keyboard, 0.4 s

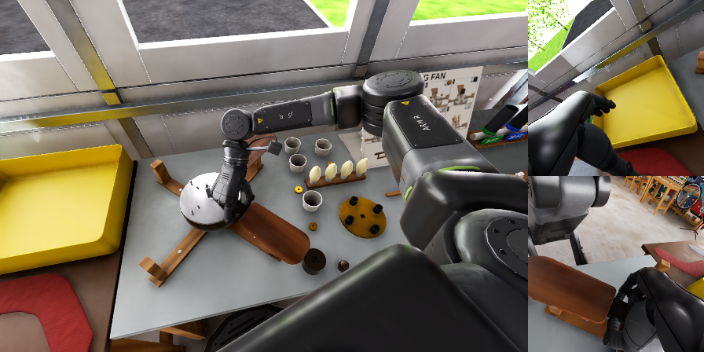R -52 529 288, 23 96 -15, -55 0 -84, 14, tips 16 25 108, 17 64 109, 6 45 63, -11 43 56, -22 42 51. L -522 324 161, 0 100 0, 47 0 -88, 96, tips 15 12 123, 21 -106 124, 4 -106 125, -13 -107 122, -28 -104 102. Base. Head -28 52. Camera 649, 0 79 61, 100 0 0

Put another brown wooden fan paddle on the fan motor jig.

R> d3 r1 s2 x14
